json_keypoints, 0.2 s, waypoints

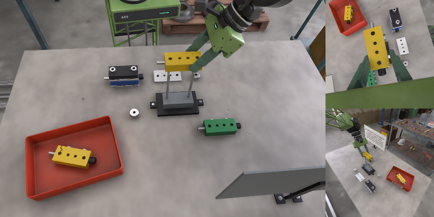R 812 63 200, -7 -54 -84, -99 12 0, 48. Base. Camera 1205 -108 638, -52 13 -85, 21 98 3
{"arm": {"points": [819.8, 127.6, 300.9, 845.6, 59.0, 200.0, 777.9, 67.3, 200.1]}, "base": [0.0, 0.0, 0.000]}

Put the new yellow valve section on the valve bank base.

{"arm": {"points": [818.6, 129.1, 293.6, 839.7, 60.5, 193.1, 781.5, 67.7, 193.0]}, "base": [0.0, -0.2, 0.000]}
